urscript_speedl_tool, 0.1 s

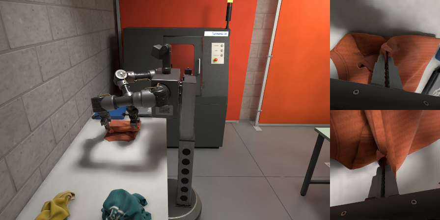R -236 839 1629, 2 90 44, 4 -44 90, 3. L -467 838 1641, 2 90 44, 5 -44 90, 4. Base. Camera 934, 0 39 92, 100 -1 0

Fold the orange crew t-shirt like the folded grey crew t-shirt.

speedl(in_tool([0.003, -0.060, 0.051, 0.03, -0.02, 0.04]), a=5) # right
rq_move(255) # right
speedl(in_tool([0.002, -0.063, 0.047, 0.00, 0.00, 0.00]), a=5) # left
rq_move(255) # left
set_base([0.000, 0.000, 0.00])
